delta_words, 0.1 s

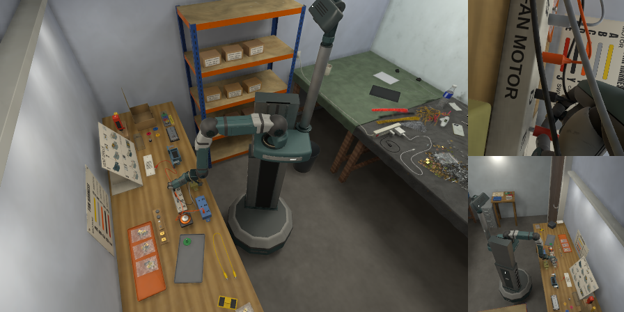R -406 1262 898, -72 54 44, -61 -17 -78, 0, tips 17 34 107, 19 55 108, 6 45 63. Base. Camera 1311, 0 75 67, 100 0 0

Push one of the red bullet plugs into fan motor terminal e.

R right 2 down 3 tipaway 0 close 1t503516491i502485491 B500500500
